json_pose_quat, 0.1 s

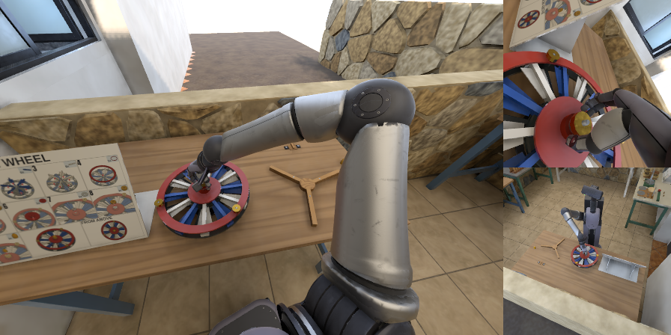R 507 -39 108, -1 -1 -100, 86 51 -1, 41, tips 12 12 105, 20 66 106, 6 66 105, -8 33 55. Base. Head -26 46. Camera 124 -37 540, 63 -30 -72, -43 -90 0
{"arm": {"position": [0.507, -0.039, 0.108], "rotation": [0.004, -0.497, -0.868, 0.006], "gripper": 0.041, "thumb": [0.012, 0.012, 0.105], "index": [0.020, 0.066, 0.106], "middle": [0.006, 0.066, 0.105], "ring": [-0.008, 0.033, 0.055]}, "base": [0.000, 0.000, 0.000], "head": [-0.448, 0.798]}

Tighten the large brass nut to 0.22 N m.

{"arm": {"position": [0.508, -0.041, 0.108], "rotation": [0.003, -0.276, -0.961, 0.002], "gripper": 0.042, "index": [0.020, 0.067, 0.106], "ring": [-0.008, 0.034, 0.055]}, "head": [-0.447, 0.798]}
